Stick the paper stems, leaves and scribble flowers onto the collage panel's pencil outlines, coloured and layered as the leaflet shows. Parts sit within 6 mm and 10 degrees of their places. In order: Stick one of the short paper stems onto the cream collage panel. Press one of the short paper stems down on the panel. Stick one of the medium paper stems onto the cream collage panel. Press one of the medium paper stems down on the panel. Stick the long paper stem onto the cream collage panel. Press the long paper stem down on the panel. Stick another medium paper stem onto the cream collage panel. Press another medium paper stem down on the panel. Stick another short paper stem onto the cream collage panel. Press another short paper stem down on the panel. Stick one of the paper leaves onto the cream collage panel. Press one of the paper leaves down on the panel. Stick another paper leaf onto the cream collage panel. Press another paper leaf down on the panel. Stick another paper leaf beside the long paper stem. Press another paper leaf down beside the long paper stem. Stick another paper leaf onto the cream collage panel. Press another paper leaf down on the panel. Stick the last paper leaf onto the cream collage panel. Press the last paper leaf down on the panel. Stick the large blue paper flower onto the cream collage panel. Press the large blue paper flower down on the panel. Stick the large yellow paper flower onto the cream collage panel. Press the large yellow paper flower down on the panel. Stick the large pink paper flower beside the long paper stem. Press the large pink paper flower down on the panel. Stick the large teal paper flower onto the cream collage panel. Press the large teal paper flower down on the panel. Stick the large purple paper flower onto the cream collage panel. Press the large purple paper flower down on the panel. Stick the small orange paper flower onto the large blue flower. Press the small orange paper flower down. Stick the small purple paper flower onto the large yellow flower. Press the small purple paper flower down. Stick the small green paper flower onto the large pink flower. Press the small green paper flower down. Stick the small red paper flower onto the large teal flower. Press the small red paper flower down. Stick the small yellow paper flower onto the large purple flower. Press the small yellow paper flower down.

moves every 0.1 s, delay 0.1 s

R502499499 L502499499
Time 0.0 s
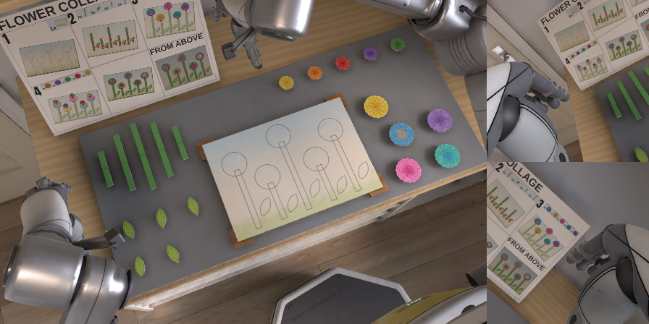C571 R496689371500600500451500587103t509490633i525612635m507613635r489613631e593664353 L430695288500600500550500413104t509510633i525388635m507387635r489387631e429695194

B498504494
B494515480
R501499499 L501499499 B489530462
B485542447
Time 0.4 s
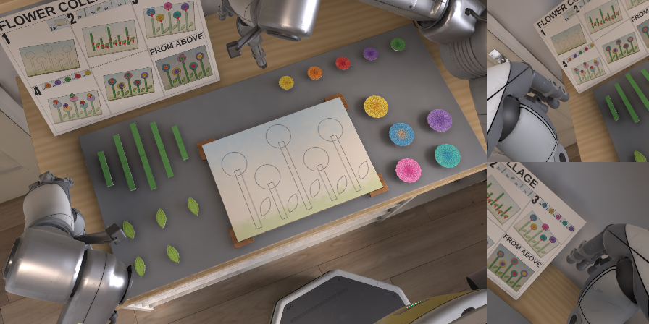C571 R500690372500600500454500589103t509490633i525612635m507613635r489613631e594664351 L430695291500600500546500411104t509510633i525388635m507387635r489387631e427695195

B482549438
B482550436
B483546441
B487536453
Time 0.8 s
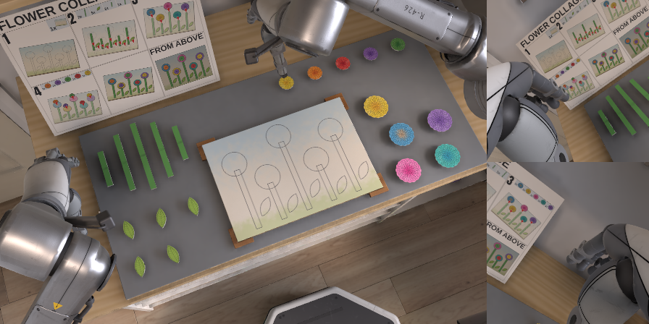C571 R511689367500600500469500595103t509490633i525612635m507613635r489613631e602664333 L429695300500600500531500405104t509510633i525388635m507387635r489387631e411695207

B492522471
hold
hold
hold
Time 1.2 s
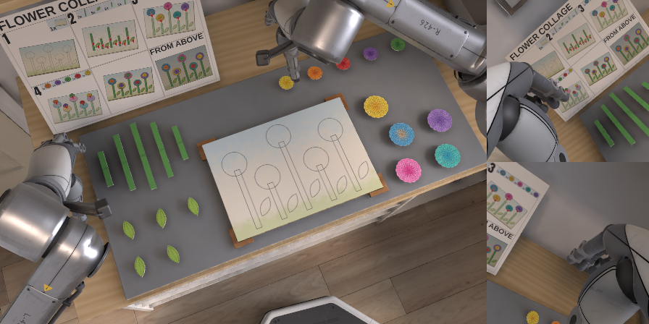C571 R517690367500600500476500597103t509490633i525612635m507613635r489613631e605664323 L430696305500600500524500403104t509510633i525388635m507387635r489387631e404695216

hold
hold
hold
hold
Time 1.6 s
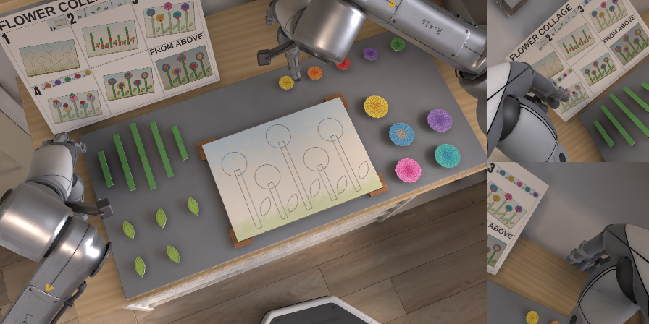C571 R517689366500600500476500597103t509490633i525612635m507613635r489613631e605664323 L430696305500600500524500403104t509510633i525388635m507387635r489387631e404695215

hold
R502499499
Ri499500500m500495500r500499500
Ri496500500m499469495r499481501
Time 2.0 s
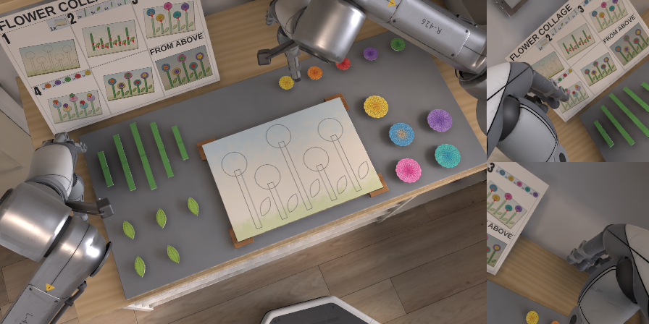C571 R517689367500600500476500597103t509490633i525612635m507613635r489613631e605664323 L431695305500600500524500403104t509510633i525388635m507387635r489387631e404695215

Ri493500500m499443473r499449488
Ri493500499m500444454r500434456
Rm501467452r501452446
Rm501489475r502480457
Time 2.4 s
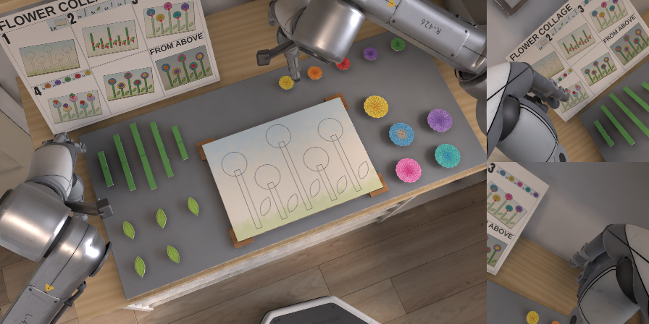C571 R517689367500600500476500597074t509490633i518609635m505552600r488550605e605664323 L430696305500600500524500403104t509510633i525388635m507387635r489387631e404695215

Rm501497492r501497482
Rm500499496r501499493
Rr500501495
Li499500500m500505500r500501500
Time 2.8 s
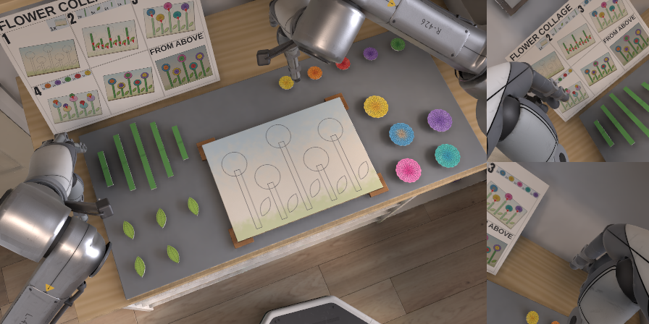C571 R517689367500600500476500597071t509490633i517608636m507547582r489542574e605664323 L430696305500600500524500403104t509510633i525388635m507387635r489387631e404695215

Li496500500m499530495r499519501
Li493500500m499557473r499551488
Li493500500m500556454r500567456
Lm501534452r501549446
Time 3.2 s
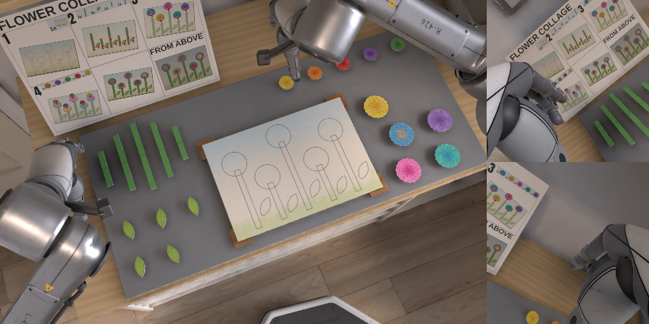C571 R517689367500600500476500597071t509490633i517608636m507547581r489543572e605664323 L430696305500600500524500403084t509510633i520388635m506432621r488423627e404695215

Lm500511471r502520457
Lm501502489
Lm500500497r501501493
R502499499t500503501i499501500 Lt500497501i499506502r500499495
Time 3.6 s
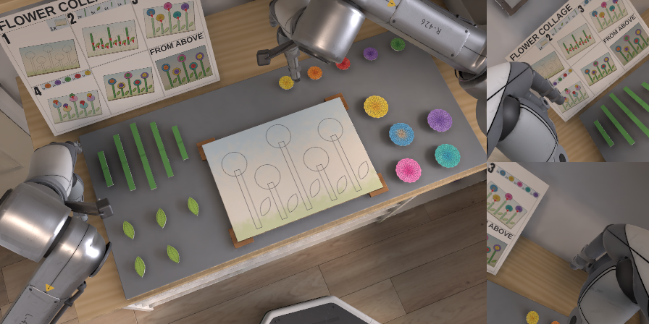C571 R517689367500600500476500597071t509490633i517608636m507547581r489543572e605664323 L430696305500600500524500403074t509510633i517388634m506453582r489458576e404695215

R508502499500500501500t501507501i499498500 Lt501493501i499510502m500500499
R516505498500500502500t502510501i500494500 Lt502490501i500512501
R528509498500501503500t502511500i500491500 Lt502489500i500511500
R538513497499501503500t501509500i500490500 Lt501491500i500508499
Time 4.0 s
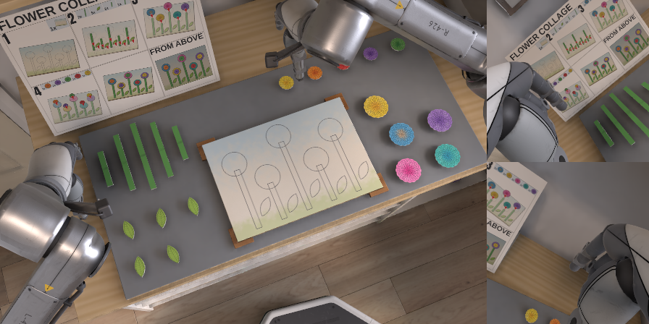C571 R521691366499600500476500597060t510498634i516603636m507547581r489543572e609665323 L430696305500600500524500403059t510502634i516400636m506453581r489457572e404695215

R548517497498501504500t502509498i500490497 Lt502491498i500509496
R553519496498501504500t502509495i500491495 Lt502491495i500510492
R555521496499502504500t500508500i500494500m500500499r500500499 Lt502490491i500510489
R555521496499502504500t500500499i500501499r500500499 Lt502490490i500509492
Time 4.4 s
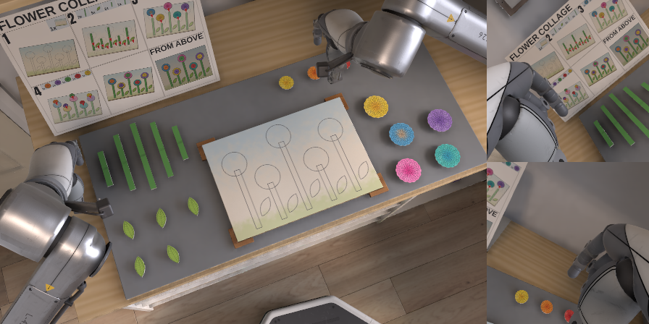C571 R539698365493600499478499598041t512511631i516590632m507547581r489543571e629670324 L431695305500600500524500403040t512489631i516413630m506453581r489457571e404695215

R556521496498501504500t500501498i500500499r500501500 Lt502490493i501509496
R556521496498501503500t501509497i501491497m500500499r500500499 Lt502490496i501510499
R556521496498501503500t500500498i500500499m500500501r500500501 Li501510500
R556521496498501504500t500501500i500499500 Lt501495500i501510500
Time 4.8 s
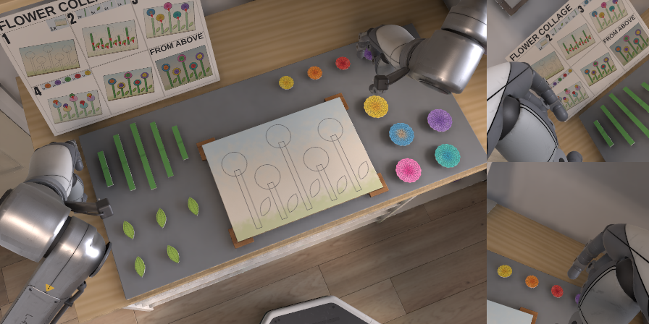C571 R561707363488599499480499598034t513516630i517586631m507547579r489544571e652678319 L431695305500600500524500403022t515477622i517424624m506453580r489457571e404695215

R556520496498501504500t500505499i500496499m500500498r500500498 Lt501497500i501506500
R555521496499501504500t500499500i500501500m500501500r499500500 Lt501496500i501505499
R555521496499502504500t500502500i500498500m500500499r500500499 Lt501494500
R555521496498502504500t499494499i499505499m500500502r500500502
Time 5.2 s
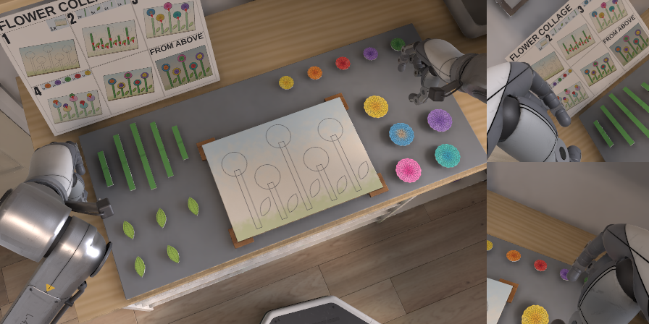C571 R583716362482598498482499598033t513517630i517586631m507547579r489543570e674684306 L431695305500600500524500403014t516472622i518432624m507453580r489457571e404695215

R555521496498501504500i500503499m500500501 Lt501495500i500501500
R554520496499501504500r500500501 Lt500499500
R549519496499501504500t500499500 Lt500496499i500505499m500500499r500500499
R542516496499501504500 Lt501498500i500501500m501500500r500499500
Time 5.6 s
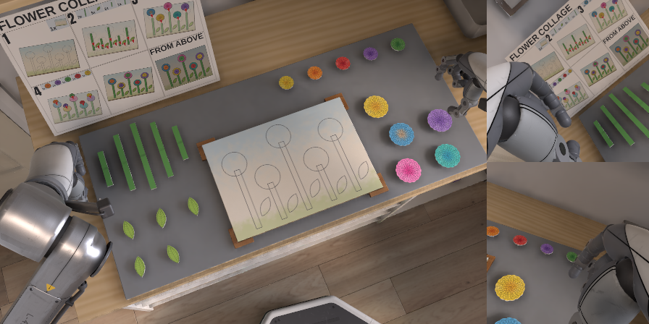C571 R605725360476597497484500599039t513512629i516589630m507547580r489544572e691686288 L431695305500600500524500403008t517467622i519433624m507453580r489457571e404695215

R531512497499501503500 Lt500497499i500503499m500500499
R521507498499501502500 Lt500499500i500498500m500500501
R510503499
R504501499 Li500498501r500501500
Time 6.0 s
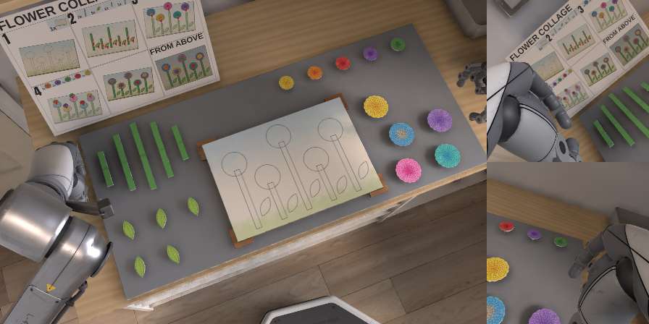C571 R617729359472596496485500599039t513512629i516589630m507547580r489544572e697684276 L431695305500600500524500403005t517465622i519435623m507453580r489456571e404695215

hold
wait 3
L500499498
R499498498 L500499497
hold
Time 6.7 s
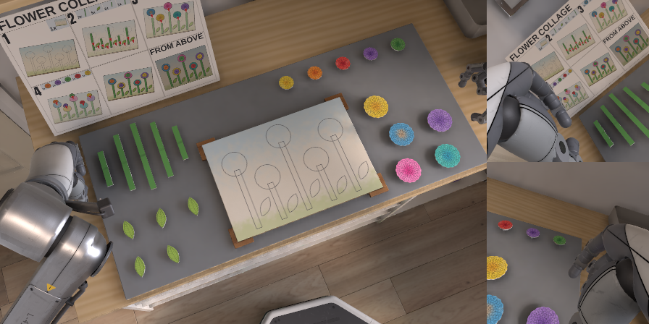C571 R617730359472596495485500599039t513512629i516589630m507547580r489544572e697684275 L431695305500600500524500403005t517465622i519433624m507453580r489457571e404695215

hold
hold
hold
L500501501499502500500
L501507506497506498500
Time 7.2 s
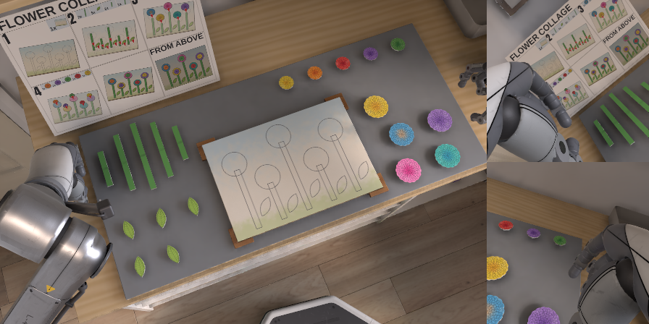C571 R617729359472596495485500599039t513512629i516589630m507547580r489544572e697684275 L431695305500600500524500403005t517465622i519433624m507453580r489457571e404695214

L502515514493512496500e501508519
L505524524490520494500e503510530
L510531532489527492500e505512537
L517537538490533490500e509514547
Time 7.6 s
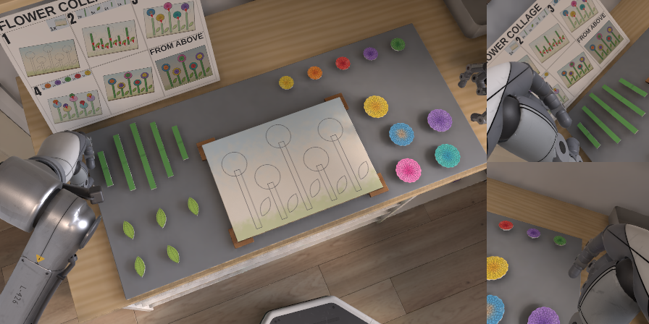C571 R617729359472596495485500599039t513512629i516589630m507547580r489544572e697684275 L432703312505599488502488401005t517465622i519433624m507453580r489457571e404698222

Re500499500 L524539542492537489500e512512552
Re499499502 L531540545494540488500e518509557
Re499498502 L537537546498540488500e523504558
Re499500502 L541534544501538488500e527501556
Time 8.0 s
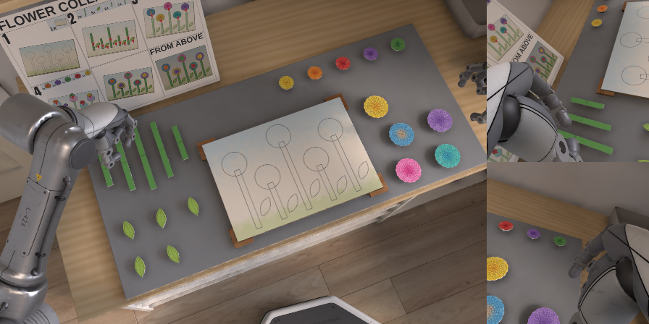C571 R617729359472596495485500599039t513512629i516589630m507547580r489544572e697683275 L443719329509595471449480416005t517465622i519433624m507453580r489457571e409702242

R501499499 L541529540504534489500e529499552
L538523534505529490500e529495546
Re500502502 L532518528506523491500e526494537
L525512521506516494500e522495529
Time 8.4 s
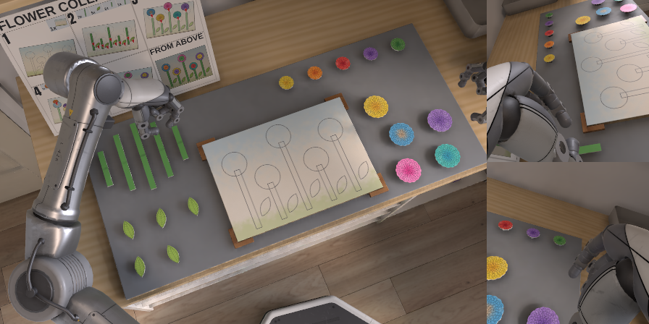C571 R617729359472596495485500599039t513512629i516589630m507547580r489544572e697682275 L459730345510595470415493448005t517465622i519433624m507453580r489457571e421701263

L516509513505510496500e515498518
L508502507503505498500
hold
L499500498
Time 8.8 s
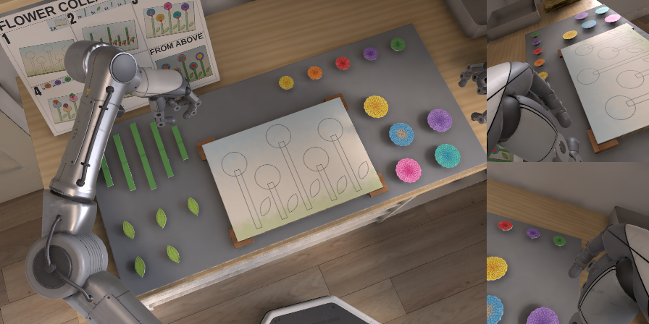C571 R617729359472596495485500599039t513512629i516589630m507547580r489544572e697683275 L465733350511596473409500460005t517465622i519433624m507453580r489457571e427699271

hold
hold
L499507499
L499516499
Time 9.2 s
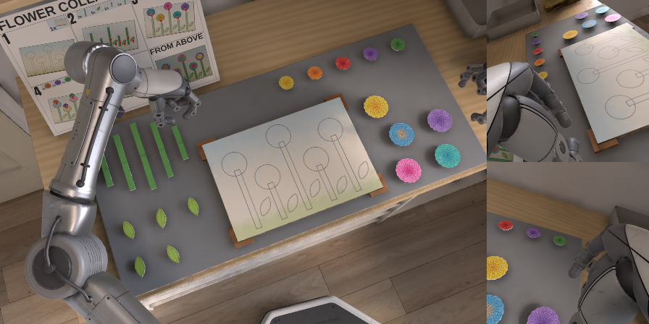C571 R617729359472596495485500599039t513512629i516589630m507547580r489544572e697683275 L465734350511596474409500459005t517465622i519433624m507453580r489457571e427699271

L500526498
L500531498501500500500
L500528498
L499519498
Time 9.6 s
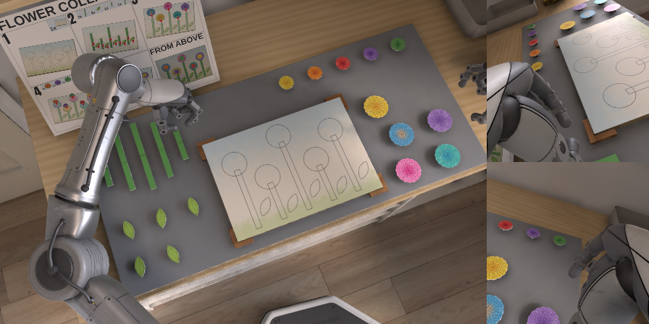C571 R617729359472596495485500599039t513512629i516589630m507547580r489544572e697683275 L465745350511596474409500459005t517465622i519433624m507453580r489457571e426705270

L500509499
hold
hold
hold
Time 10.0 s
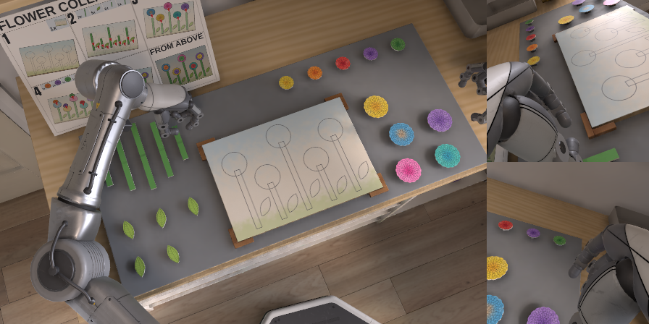C571 R617729359472596495485500599039t513512629i516589630m507547580r489544572e697683275 L465748350512596474409500459005t517465622i519433624m507453580r489457571e426708269

L498506497
L496513496
L495517495e498506496
L495516495
L496516495
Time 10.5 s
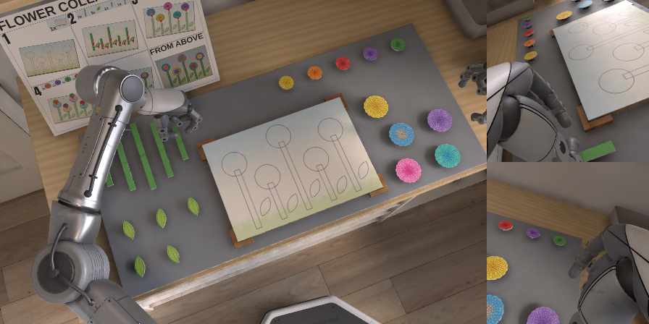C571 R617729359472596495485500599039t513512629i516589630m507547580r489544572e697683275 L464753349512596474409500459005t517465622i519433624m507453580r489457571e425709268

L496516496
L497515497
L498513498
L499509498
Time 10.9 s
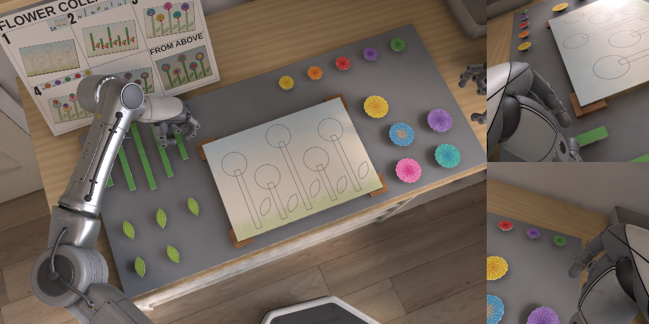C571 R617729359472596495485500599039t513512629i516589630m507547580r489544572e697683275 L463760348511596474409500459005t517465622i519433624m507453580r489457571e424712267

L499506498500499500500
hold
hold
hold
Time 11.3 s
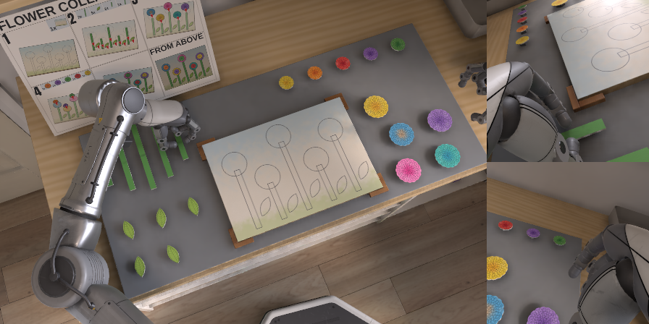C571 R617729359472596495485500599039t513512629i516589630m507547580r489544572e697683275 L462763348512596474409500458005t517465622i519433624m507453580r489457571e424714267

Lt500498501i500504500
Lt500496501i500505500
Li500505500
Lt501494500i501506500
Lt501494500i501506500
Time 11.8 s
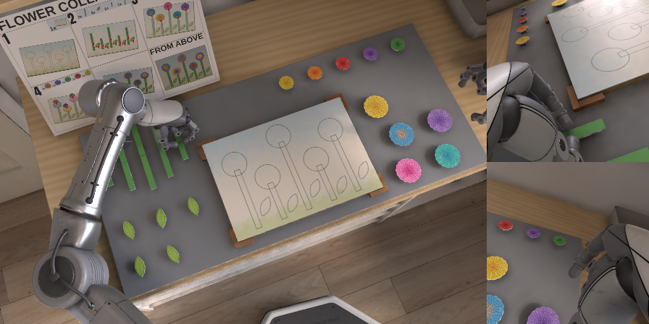C571 R617729359472596495485500599039t513512629i516589630m507547580r489544572e697683275 L462763348512596474409500458000t518462623i519437624m507453580r489457571e424714267

Lt500497499i500502499
Lt500496497i500503497m500500497r500499498
Lr500500497
L500498499m500500496r500500497
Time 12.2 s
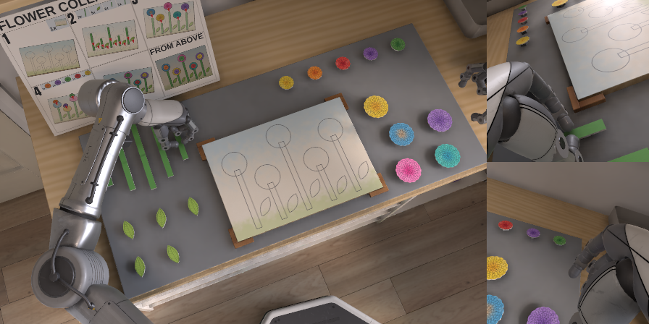C571 R617729359472596495485500599039t513512629i516589630m507547580r489544572e697683275 L462762348512596474409500458000t518461623i519438624m507453580r489457571e424714267

L500494499m500500497r500500497
L500493499
Lt500496499m500500498r500499498
hold
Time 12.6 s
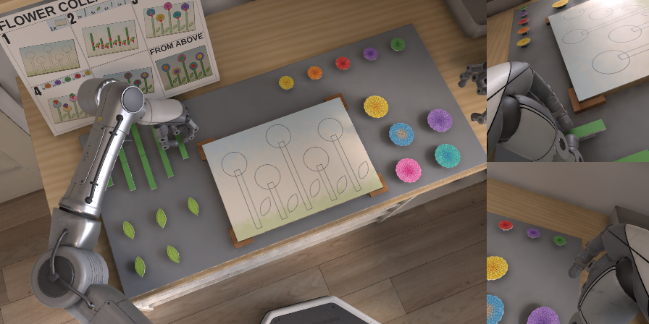C571 R617729359472596495485500599039t513512629i516589630m507547580r489544572e697683275 L462761348512596474409500458000t518461622i519438624m507453576r489456567e424713267

hold
L501492497
L505485495
L516481488t500497499i500503499
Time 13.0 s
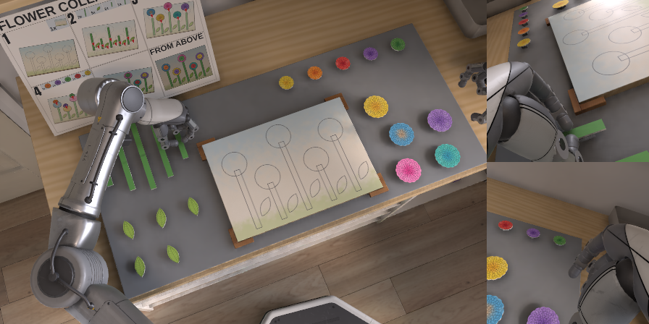C571 R617729359472596495485500599039t513512629i516589630m507547580r489544572e697683275 L463760348512596474409500458000t518461622i519438624m507453574r489456566e424713266

L528485481
L537490476e491496487
L541495474500500499500m500500501e492495489
L542498473r500500501
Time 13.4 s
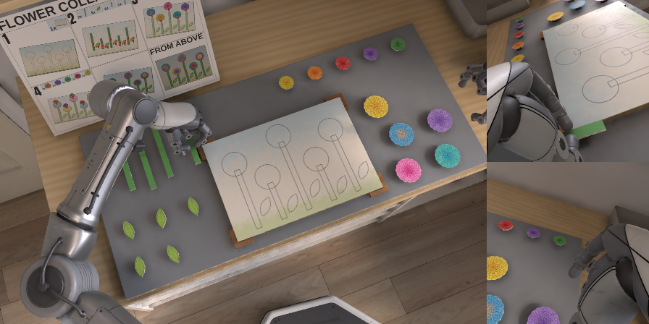C571 R617729359472596495485500599039t513512629i516589630m507547580r489544572e697683275 L472754341511596475409500458000t518461622i519438624m507453574r489456566e420710262

L542499472
L542499472
L543500472500499499500
L543500473
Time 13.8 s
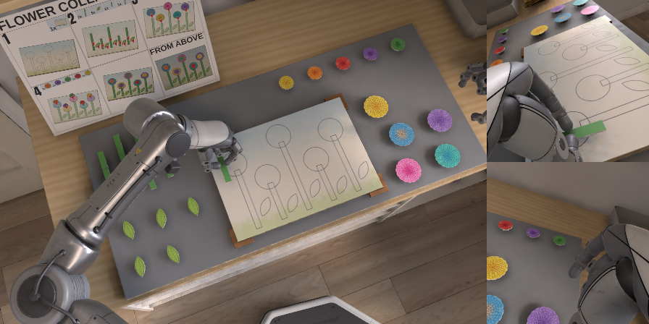C571 R617729359472596495485500599039t513512629i516589630m507547580r489544572e697684275 L490754330511596475409500458000t518461622i519438624m507453575r489456567e418709259

L542500473
L542502473
L541504474
L534509478
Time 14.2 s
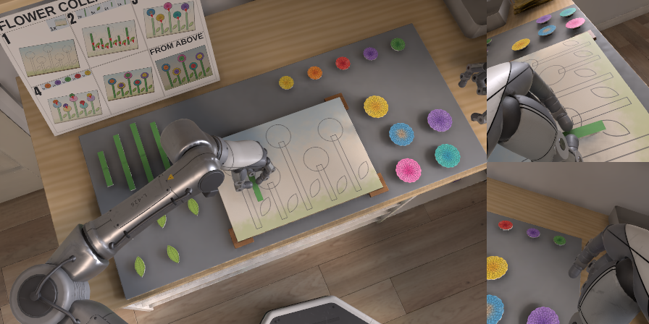C571 R617729359472596495485500599039t513512629i516589630m507547580r489544572e697684275 L507754320512596475409500458000t518461622i519438624m507453575r489456567e418710259

L524513483
L513514490e503507503
L505512495
L501508498
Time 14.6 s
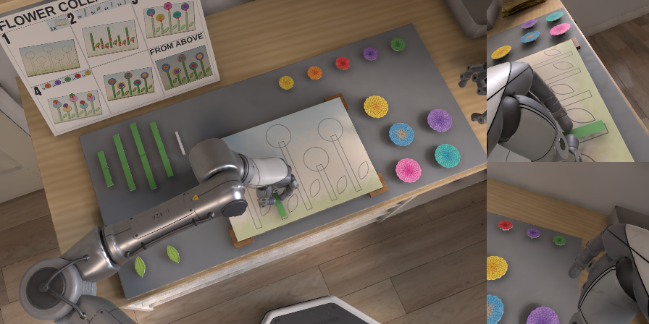C571 R617729359472596495485500599039t513512629i516589630m507547580r489544572e697683275 L518759313512596475409500458000t518461622i519438624m507453575r489456567e420712261

L499505499
L499501499
L499500499
hold
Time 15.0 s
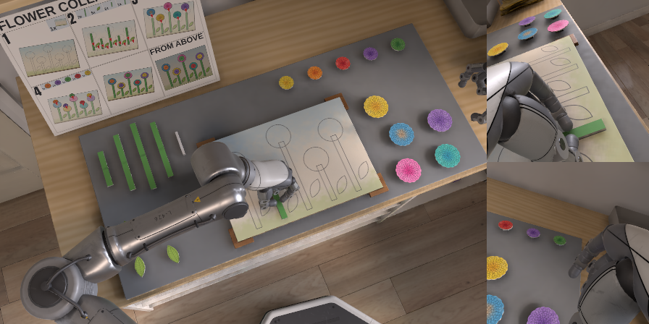C571 R617729359472596495485500599039t513512629i516589630m507547580r489544572e697683275 L518761313512596475409500458000t518461622i519438624m507453575r489456567e420713261

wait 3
L499500499
hold
hold
Lt500499500i500501500
Lt500501500i500501500
Li500499500
hold
Lt500502500i500498500
Li500498500
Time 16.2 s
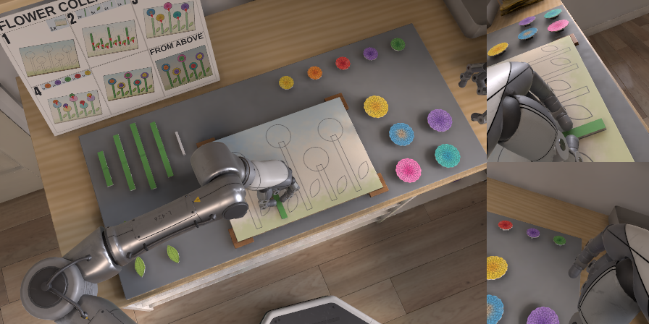C571 R617729359472596495485500599039t513512629i516589630m507547580r489544572e697683275 L518762313512596475409500458000t518462622i519438624m507453575r489456567e420714261

Lt499503500i499495500
hold
Li499496500
hold
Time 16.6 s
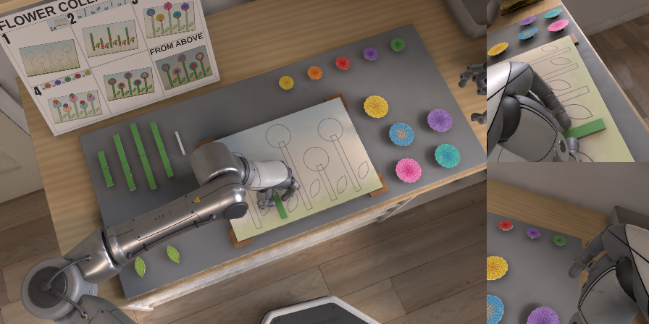C571 R617729359472596495485500599039t513512629i516589630m507547580r489544572e697683275 L518762313512596475409500458005t517464622i518433624m507453575r489456567e420714261

L499498499t500501500
L499494499
L497493498499500502500m500500501r500500501
L492496496498500505500i500501500m500500502r500501502
L491500496497500506500m500500502r500501503
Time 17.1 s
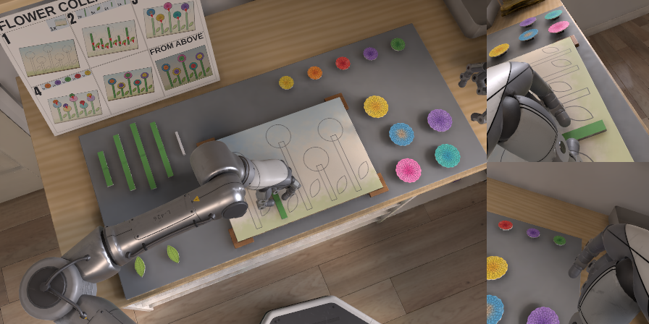C571 R617729359472596495485500599039t513512629i516589630m507547580r489544572e697683275 L518760313511596474409499458007t517465622i518432624m507453575r489456567e420712261

L495503497i500502500m500500502r500501503
L498505498m500500502r500500502
L499505499m499500502
L499505498m499500502
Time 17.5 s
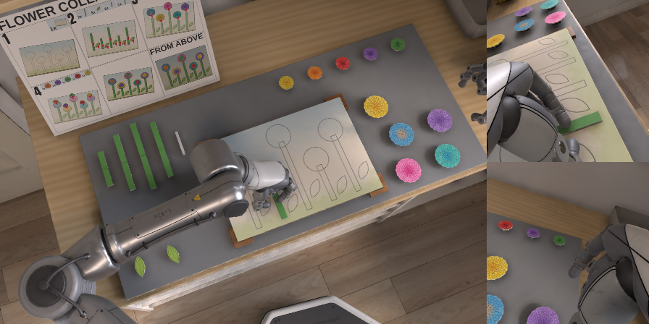C571 R617729359472596495485500599039t513512629i516589630m507547580r489544572e697683275 L515761312507596472410494458006t517465622i518434623m507453578r489457571e420711262

hold
hold
Li499498503
hold
L498500498
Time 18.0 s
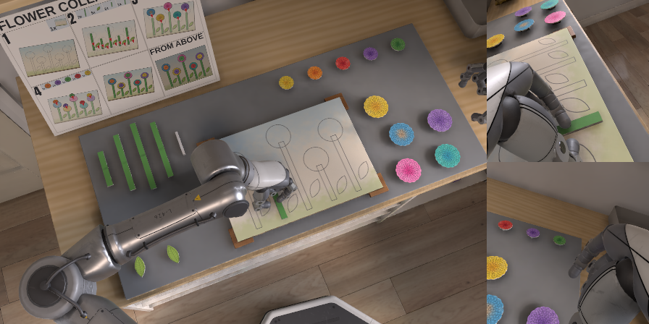C571 R617729359472596495485500599039t513512629i516589630m507547580r489544572e697683275 L516761312507596472410494458005t517465622i519435622m506454579r489457571e420711262

L498496498
L494489501i499498503
L487482505
L475480511501500499500i500501499
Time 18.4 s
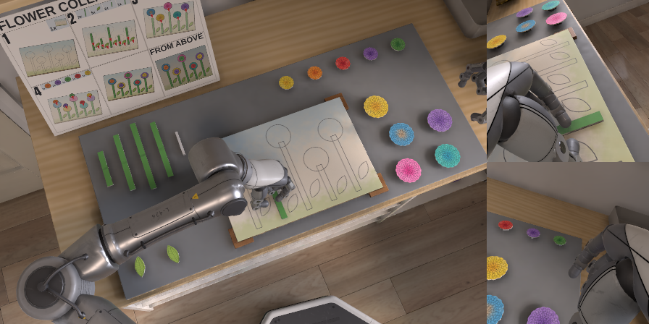C571 R617729359472596495485500599039t513512629i516589630m507547580r489544572e697683275 L514758312506596472410494458006t517465622i518432626m506454579r489457571e420710261

L464485516
L455492520500500499500
L451497523500500499500
L450499524
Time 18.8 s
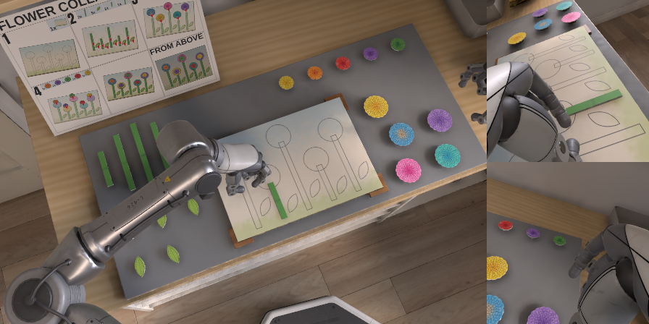C571 R617729359472596495485500599039t513512629i516589630m507547580r489544572e697683275 L499753320508596472410495458006t517465622i518433624m506454579r489457571e417707257

L450499524501501499500e498499497
L450499524
L450499524501500499500
L451500524
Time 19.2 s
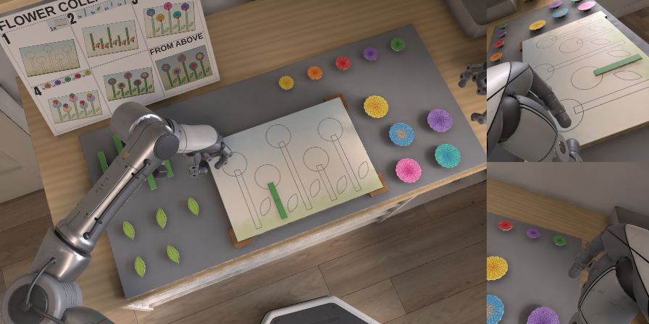C571 R617729359472596495485500599039t513512629i516589630m507547580r489544572e697682275 L479753330510596473409498458006t517465622i518433624m506454579r489457571e416707255

L450500524
L453501522501501500500
L458502520
L469505515501501500500
